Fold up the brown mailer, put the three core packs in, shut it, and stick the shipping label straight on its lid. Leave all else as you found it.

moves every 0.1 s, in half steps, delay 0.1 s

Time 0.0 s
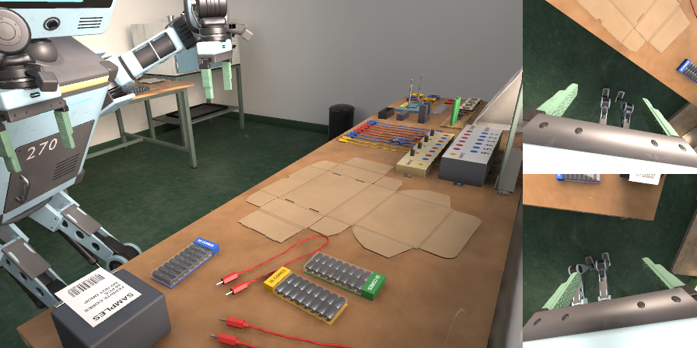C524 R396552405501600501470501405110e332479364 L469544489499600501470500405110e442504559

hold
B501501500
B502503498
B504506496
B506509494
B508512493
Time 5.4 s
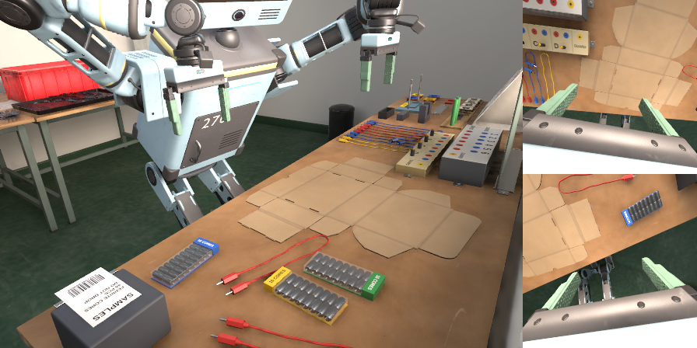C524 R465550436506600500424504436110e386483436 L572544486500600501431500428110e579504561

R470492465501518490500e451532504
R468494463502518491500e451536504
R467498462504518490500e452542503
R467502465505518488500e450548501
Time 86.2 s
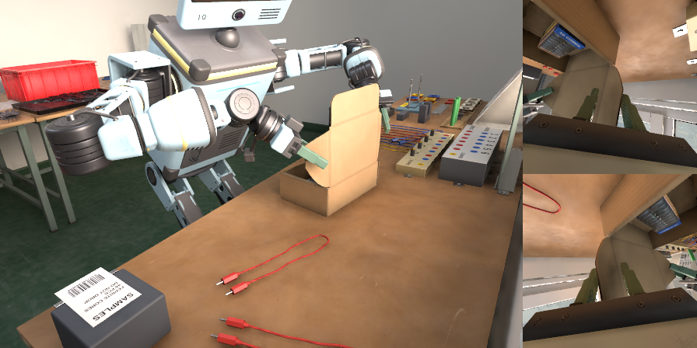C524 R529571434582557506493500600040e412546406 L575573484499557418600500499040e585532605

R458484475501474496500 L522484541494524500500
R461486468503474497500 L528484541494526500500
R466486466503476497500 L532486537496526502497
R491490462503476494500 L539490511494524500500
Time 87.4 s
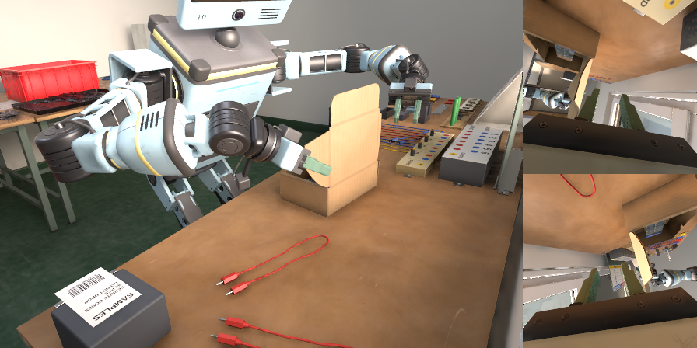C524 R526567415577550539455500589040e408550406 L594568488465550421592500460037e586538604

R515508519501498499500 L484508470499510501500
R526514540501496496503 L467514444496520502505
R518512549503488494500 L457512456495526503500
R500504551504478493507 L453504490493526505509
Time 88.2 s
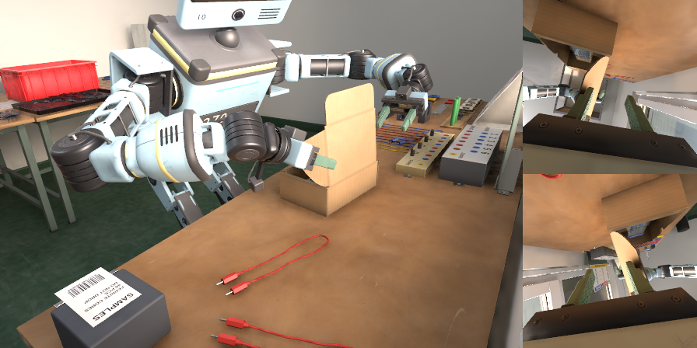C524 R528569429570544557437500578062e415556407 L580570481441543431576500435062e588543592

R529500545500490500500 L455500473
R538500545500498500492 L454500464500502500492
R542502540 L455500460
R540502539500502500474e536494502 L460502461500498500475
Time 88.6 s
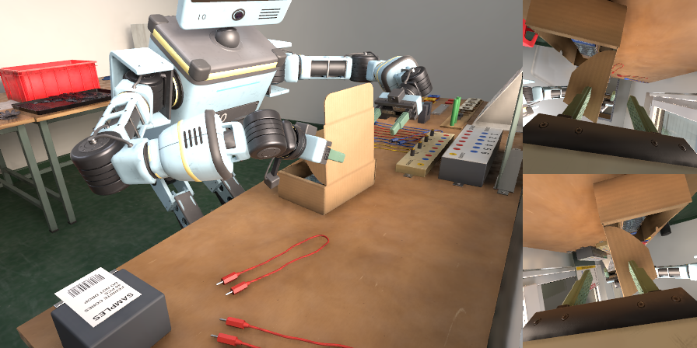C524 R534568438564543564429500571060e423557407 L571570476435542437569500428059e589544585

R531500531 L469502469
R525498523500502500470 L476500476500500500470
R519500509 L488500481
R514500499500500500487 L501498484500498500487
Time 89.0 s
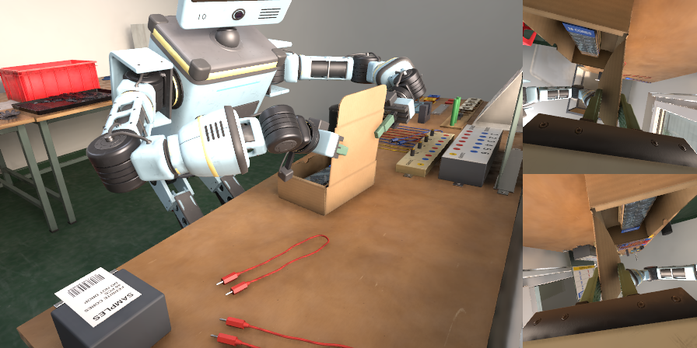C524 R541569445564543564430500571021e430557408 L564570469435542437569500428021e589544580

R511500494 L507498490
R510500492 L507498490
L504498493
R503500500499502499509 L501498496500500500509
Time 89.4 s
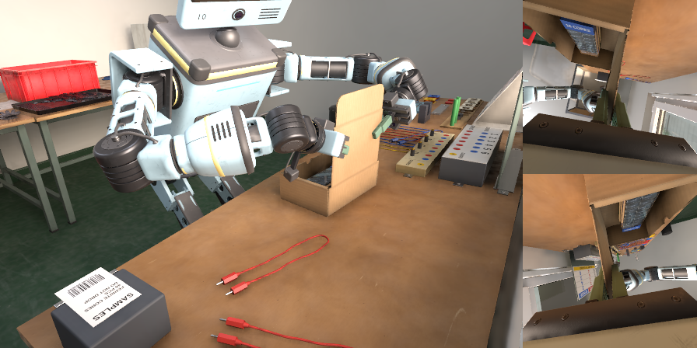C524 R543569444564543564429500571009e432557408 L565571466435543437569500428009e589544577

hold
hold
hold
R500500500500500500512 L501502501499498499512
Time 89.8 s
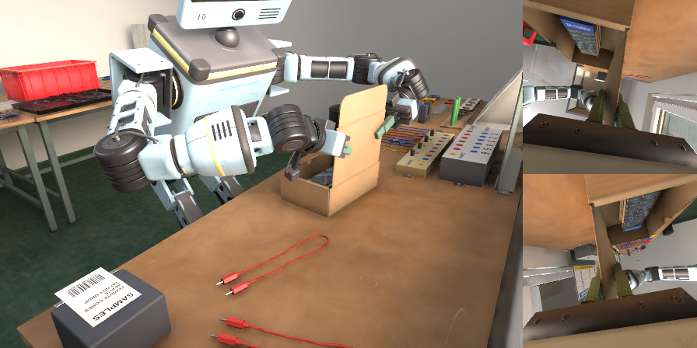C524 R544569444564543563430500571018e433557408 L565570466434543438569500428018e589544577

R496500502 L499502504
R492500500500502500518 L499500510500500500518e501494511
R477500487 L513500525e501492520
R460500470500500500508 L530500538500500500508
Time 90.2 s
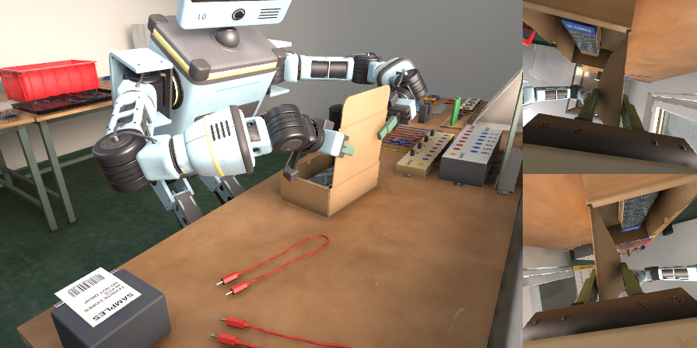C524 R543569445565543563430500571045e431557408 L564570467435543437570500428044e589544578

R447500455 L547502550
R443502446 L555500555
R461500462 L540500539
R485500487 L514500515
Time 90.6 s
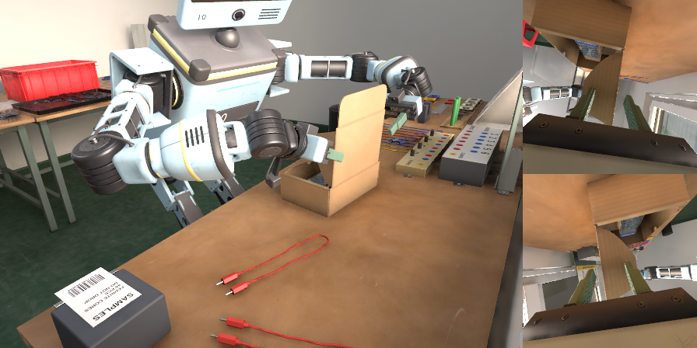C524 R532569436565543563430501572053e421557407 L574570477435543437570500428052e589544586

R499500499501500501500
hold
hold
hold
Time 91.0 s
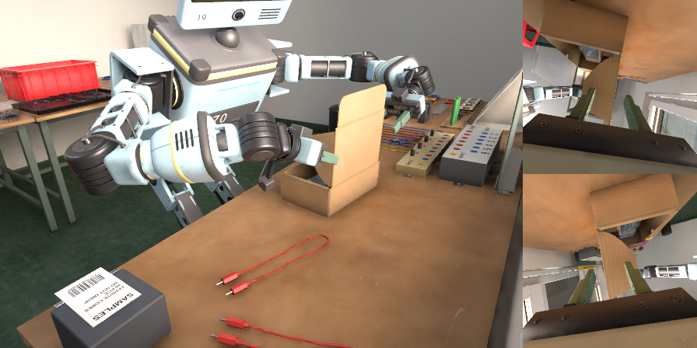C524 R530569434565543563430500572053e420557407 L575570479435542437570500428052e589544587

R501474499488494505490 L525484482500510500464
R501446496475490510481 L545472462500522500460
R501432493468488512500e532426491 L523472448503530494461
R498436493467488513490 L484480440505534488469e488472384
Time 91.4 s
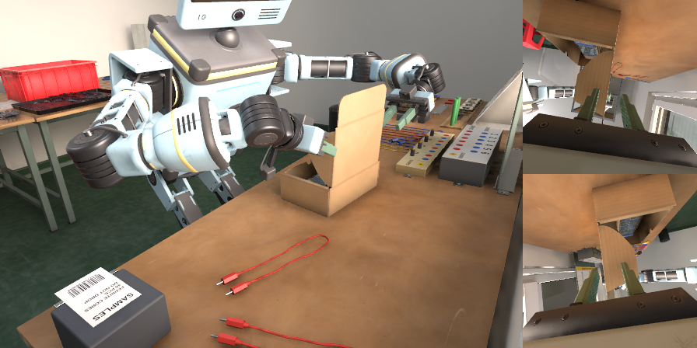C524 R531563434561550562427504569034e423552406 L580567475430542442564500423031e589543578

R497432492467488513500 L454486437506534487500
R498432493468488512490 L443490438508532485500
R501432493470488513500 L439494440508532483500
R501432493468488514494 L439492440506532484500
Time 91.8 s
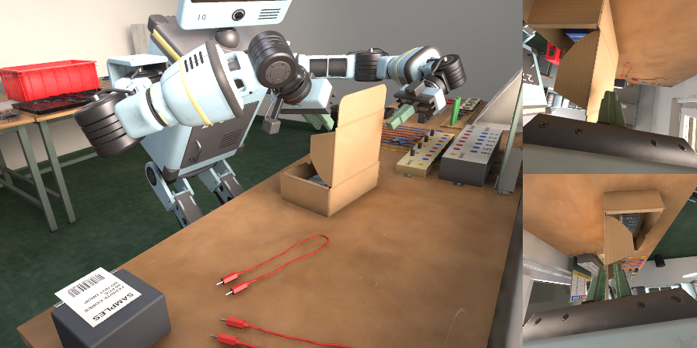C524 R530549433550569552421512560014e431537406 L573564462422551463543499410000e585538554

R501434496467488513500 L445494445506530487500
R506442500467488513495 L454496453506526487500
R513454509470486513500 L472496472502516491500
R524468519468486512500
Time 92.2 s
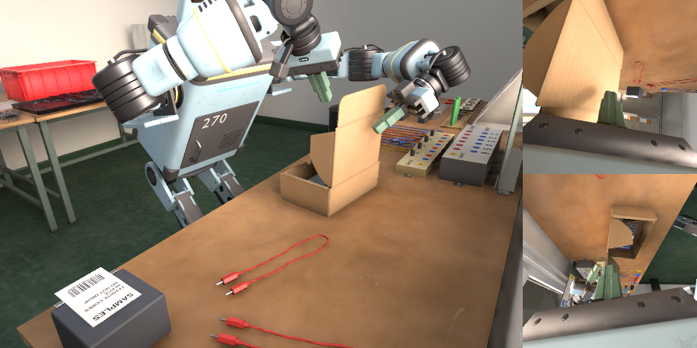C524 R531535432538585538414517548000e441522410 L561563450422560483521500402000e574534531

R536484529467488513500
R544494537467488513500
R548502543468488512500
R549504544468488512500
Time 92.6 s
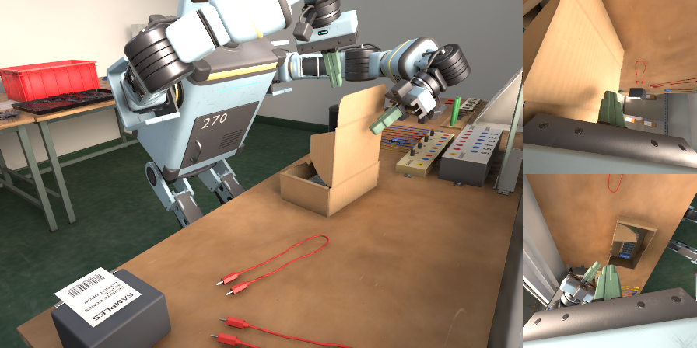C524 R538531438526595519408518535000e455512419 L560562449423562485519500402000e572533528

R551504545470488513500
R551504545470488513500
R545504540471488511500
R537502533474490508500
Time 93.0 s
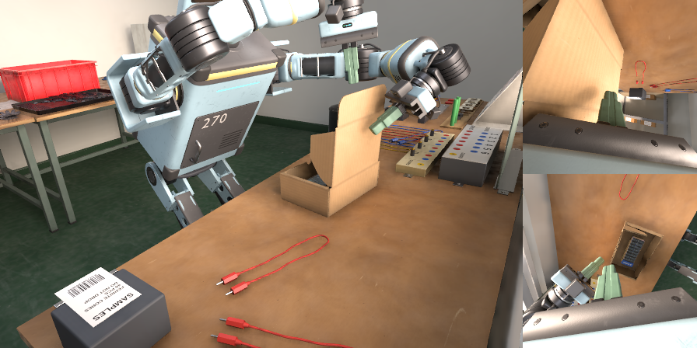C524 R549532447516599499404516523000e470505433 L560562449423562485519500402000e572533528

R522500520485494505500
hold
hold
hold
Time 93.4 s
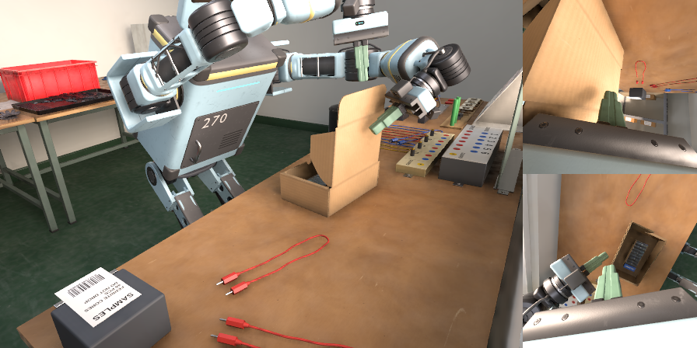C524 R554532452511599487402513516000e477503442 L560562449423562485519500402000e572533528

R499516499
R499530499500502500500e491506486
R497528497e495508488
R496518502e495506490
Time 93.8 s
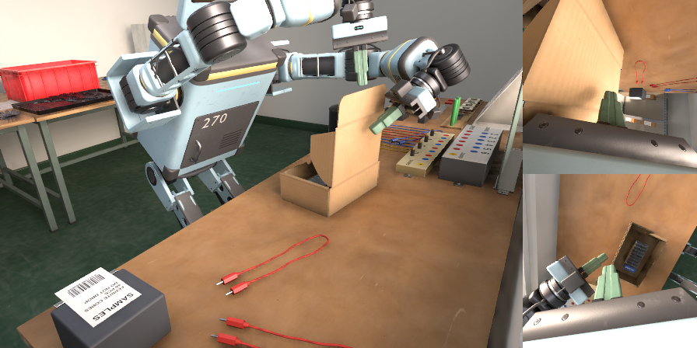C524 R554535452511599487402513516000e476504440 L560562449423562485519500402000e572533528

R491512510
R485512516
R484514518
R484520518 L501502499
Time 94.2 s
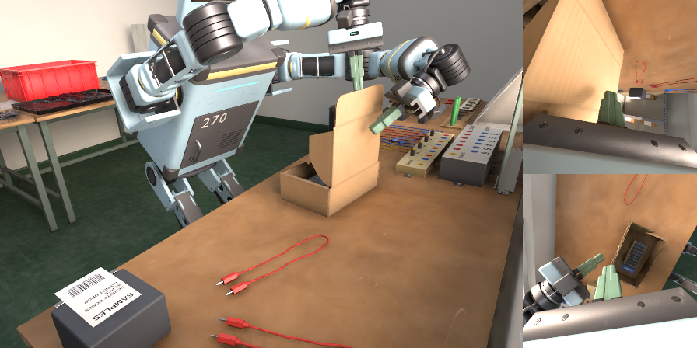C524 R551537454512598487402514517000e475504438 L560562449423562485519500402000e572533528

R483526519
R483532519501500501500
R483538519
R483544519
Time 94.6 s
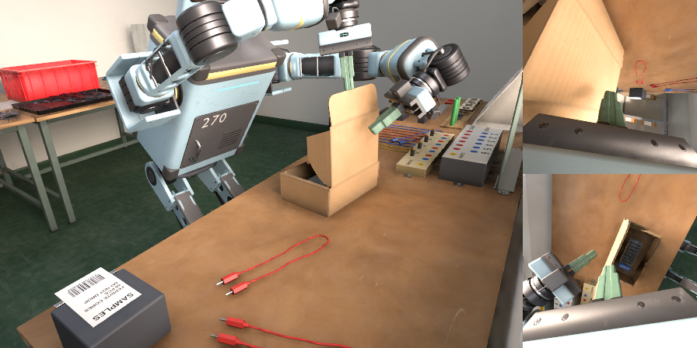C524 R547538458513598487403515517000e472504435 L560562450423562485519499402000e572533528

R483548519500500503500
R483542519499500499500 L500500500
R483538519496498496500 L482498514
R485540516494498495500 L466498529
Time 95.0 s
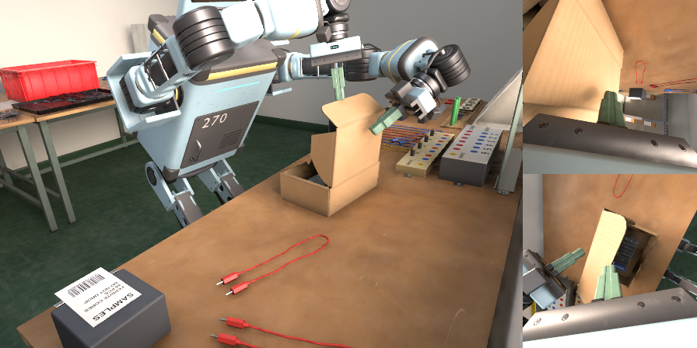C524 R543545462513598486403515517000e471506432 L560563449423562485519500402000e572533528

R492544509496500496500 L469500531501500499500e532494548
R496546507498500496500 L473502527501500499500e523490540
R487558521506502487500 L468504530501498499500
R472566540514500478500 L464506535501496496500
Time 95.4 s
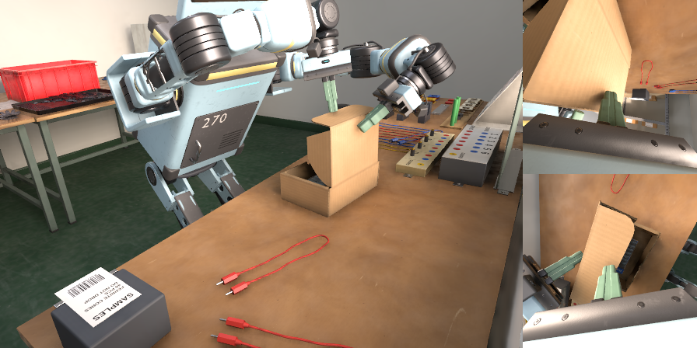C524 R540552465516597483403519516000e470509430 L555562454423562485520500402000e578532538

R472554540516500477500 L465504530501496496500
R480540528517500481500 L470504524
R487534521515500484500 L474504520501496499500
R487536518515500484500e473530473 L474506520503496497500
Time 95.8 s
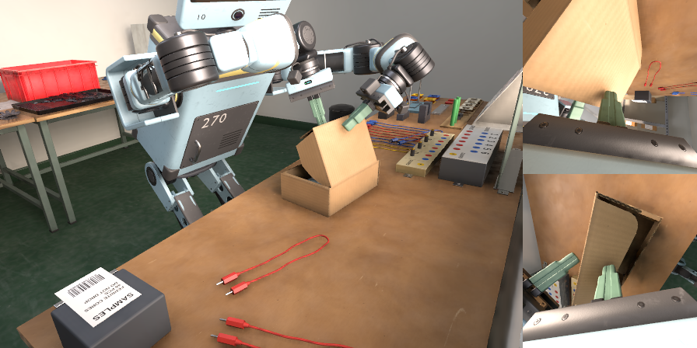C524 R535563472531595493407532519000e464516422 L546563461426565483522500403000e583532548

R485544519517502478500e464536468 L469512526501496496500
R484554521518502474500 L465524530501494496500
R484558518510502480500 L468534530501494496500
R489554512499504489500 L474536525501494496500
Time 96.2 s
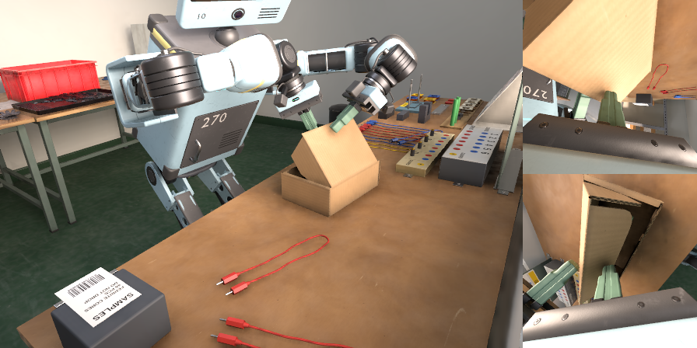C524 R531571477546589503414544525000e457524416 L539566467428567480526500404000e585531554

R493550507495504493500 L480538522501492496500
R496542504494504495500 L484536518501492496500
R497530503494504495500 L488532513503494497500
R497522503496504496500 L489530512501496499500
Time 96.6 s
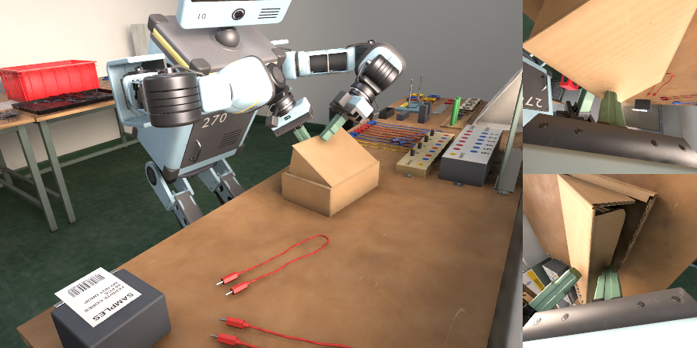C524 R529582479552585501418550526000e457531415 L535574472432569477532499405000e587533560

R496516504 L491530510501496499500e502500507
R496508504 L491532510503496497500
R492490509e506488505 L492534509503494497500
R489468506e500470506 L492536509503494497500
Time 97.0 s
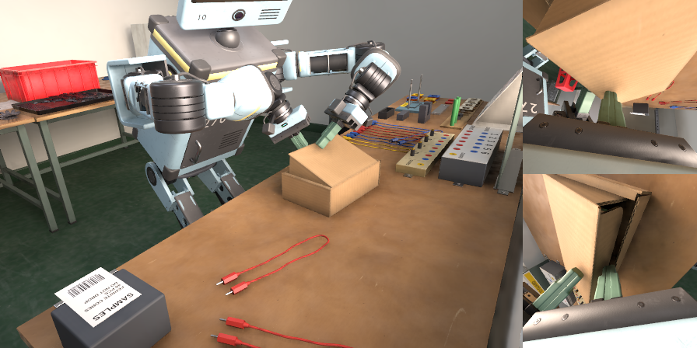C524 R528586481553585499418551526000e459534416 L533579473434571474535499406000e587533562

R496442480 L491540510503494497500
R501432448497502497510 L491542513504494496500
R483456420496504496507 L492538512
R460482404496508496507 L493528510501496499500
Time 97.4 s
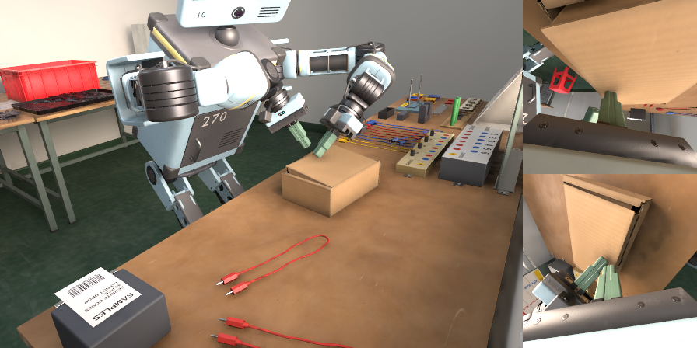C524 R526576477554584498419552526002e454527414 L531587476437572472540500408000e588534564

R448498397496508496500 L496522507
R448502397494508495505e381512471 L499514504
R445504400494510495500e379512482 L500512503
R444504404494510495504e378514492 L503508505
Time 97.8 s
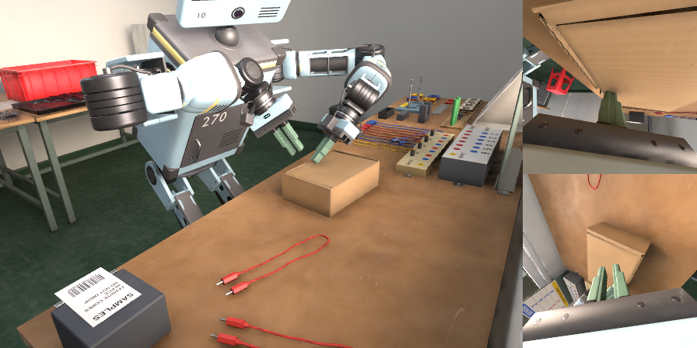C524 R516574455557582492423556529013e430528407 L530590477438573471542499409000e588536565

R443504405494508495500 L519484512
R438504407496508496503 L541462518
R436504410496510496500 L569454519501500499500
R433504413494510495504 L590468522
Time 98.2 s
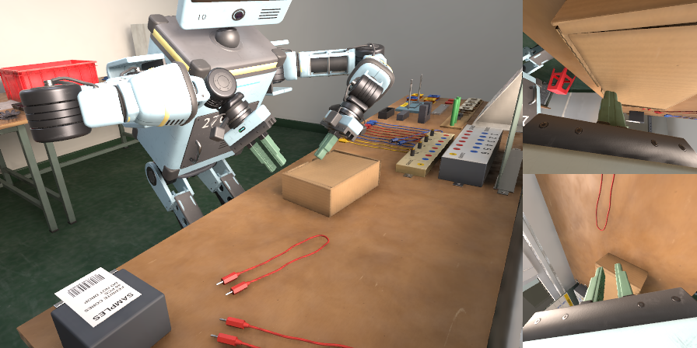C524 R504575434559579485427561531020e403532407 L534587479438573471542500409000e589535569

R428504419494508495500 L602478521501502499500e502492534
R422502422494508495504 L603482520
R418504426496510496500 L593480519500500497500
R416506429496510496500 L579484517
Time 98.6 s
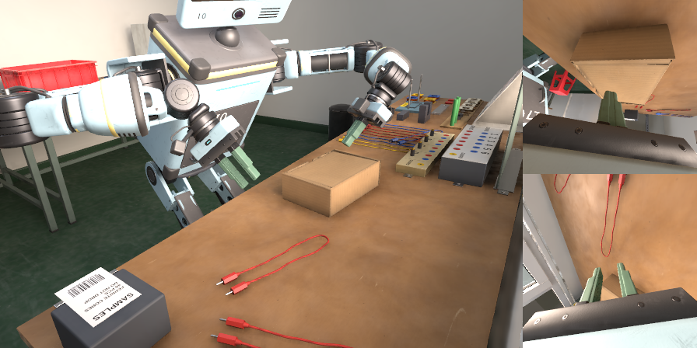C524 R488575416562576477432565533028e379536415 L555581484438574472541500409000e589533576

R413506432494508495500 L547490510
R409508434494508495504e415516574 L516498503
R405508439494510495500e423520579 Le499494499
R402508441496508496500e435520579
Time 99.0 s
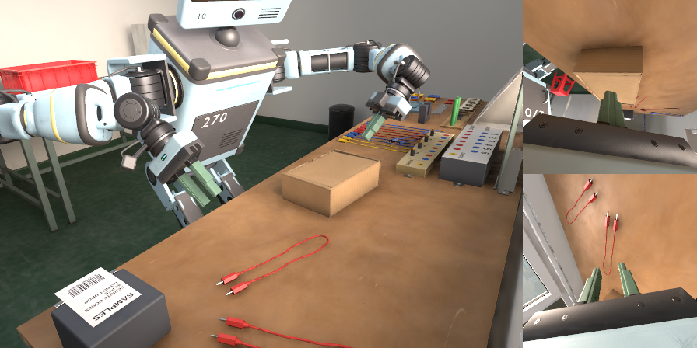C524 R469577401563572470437569535032e359539430 L566579486439574472541500409000e589534578

R405508441497508495500
R403512440497508495500
R405510441494508495500
R405510439494508495504e470512554
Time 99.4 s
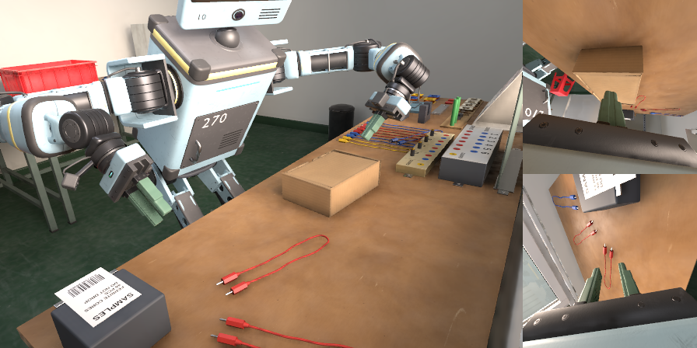C524 R448578389563568464442573536032e346542446 L566579486439574472541500409000e589533578

R409510437494510495500e481516542
R414510434494510495500e487514529
R423510436496508496500e495512514
R436510443496506496500e500512503
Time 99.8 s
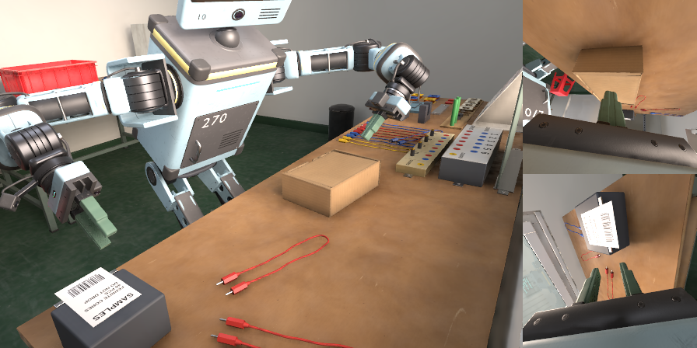C524 R428580375563564456448577537036e342545456 L566579486439574472541500409000e589533578

R464504465e501506499
R487502488e501502499
hold
hold
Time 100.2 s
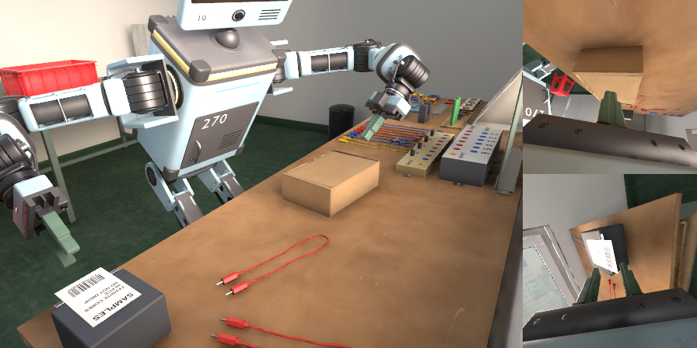C524 R419581367563562453451579537036e341546457 L566579486439574472541500409000e589533578

hold
hold
R509514487492502490500
R517528475486502482497
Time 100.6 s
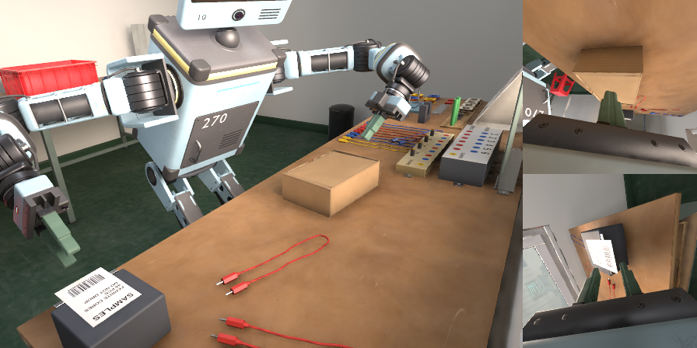C524 R419582367564561452451579536036e341546457 L566579486439574472541500409000e589533578

R528526469488502484500
R531514469492502490468
R523504480
R518498486
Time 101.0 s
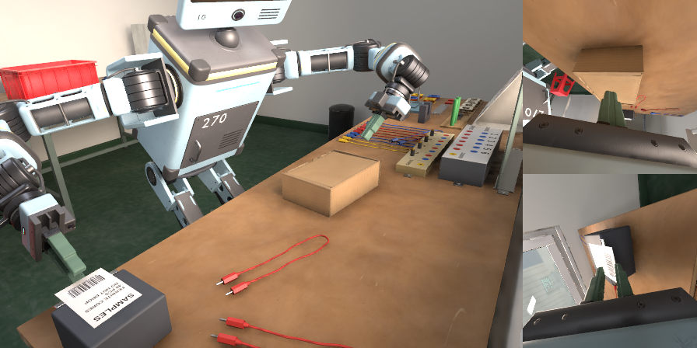C524 R423586361568551448459586531012e343549453 L566579486439574472541499409000e589533578

R510500492e503508497
R500498500e499510504
R496496502e500500500
R500494500e500500500
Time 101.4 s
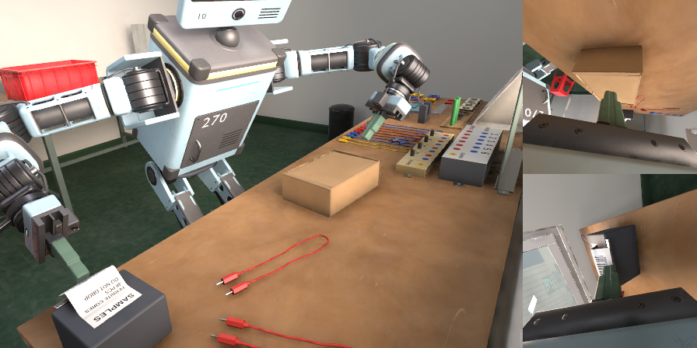C524 R425586360568551447460586531000e344549451 L566579486439574472541500409000e589532578

R505478497e500498500
R507464495e501492496
R510452492
R514446488
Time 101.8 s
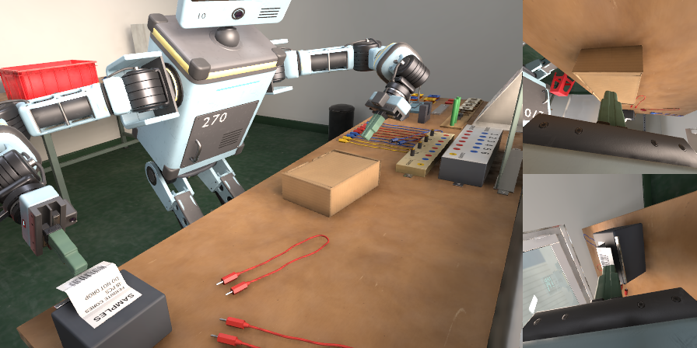C524 R426581359568550447460586530000e344548451 L566579486439574472541499409000e589532578

R518442486
R516446488
R510466492
hold
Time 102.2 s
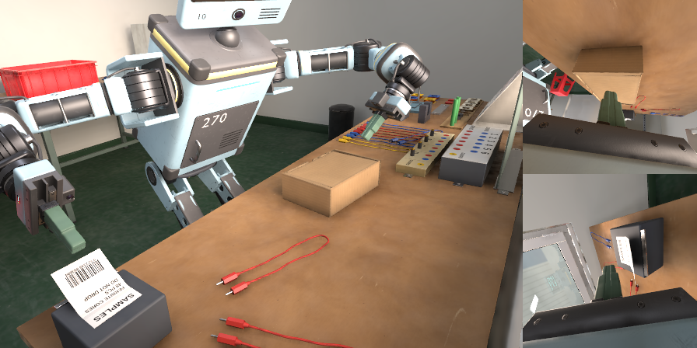C524 R430569357568551447460586530000e346546447 L566579486439574472541500409000e589533578

hold
hold
R478518515499500499538
R459540530e478522545
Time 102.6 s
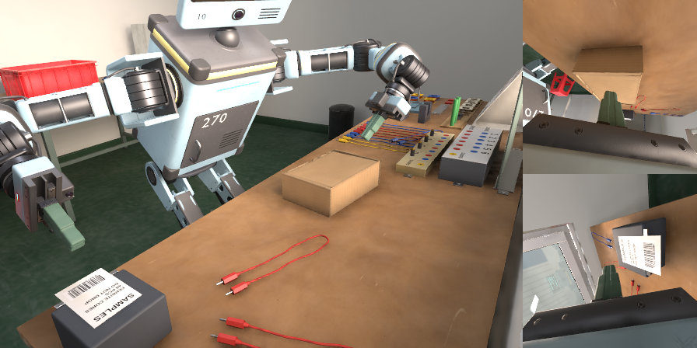C524 R429569357569550447460586530000e346545447 L566579486439574472541500409000e589533578

R452556535500498500500e477528552
R460564529e485524540
R478562518e492520527
R493558507
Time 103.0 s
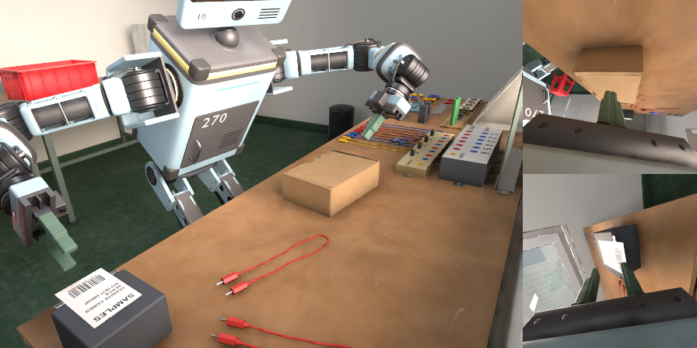C524 R420581363569550448460586530038e342550457 L566579486439574472541499409000e589532578

R508536494
R519516485
R526504480
R526500480
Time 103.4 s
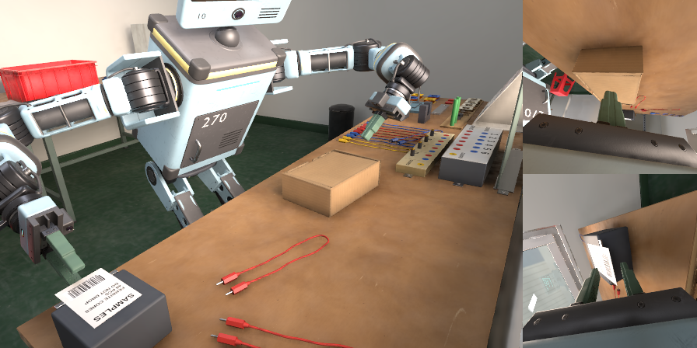C524 R422587362569550448460587530038e343551455 L566579486439574472541500409000e589532578

R516498488
hold
hold
R500500500
R500500500500500500496
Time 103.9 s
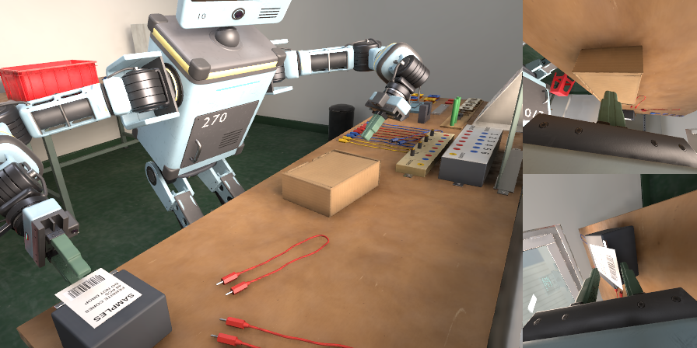C524 R425587360569550448460586530038e344550451 L566579486439574472541500409000e589532578

R501496499
R501494499500500500463
hold
R500498500
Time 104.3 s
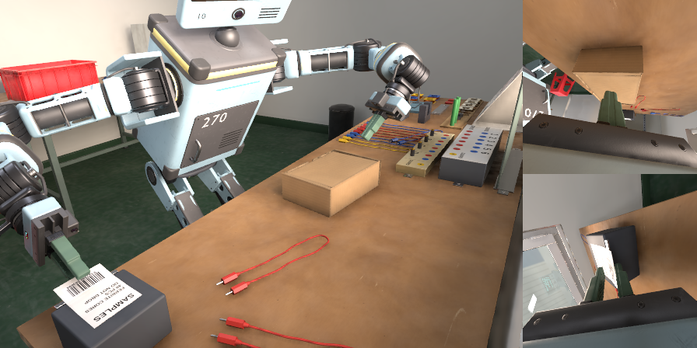C524 R425586359569550448460586530013e345549451 L566579486439574472541500409000e589532578

hold
hold
hold
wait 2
R499496501
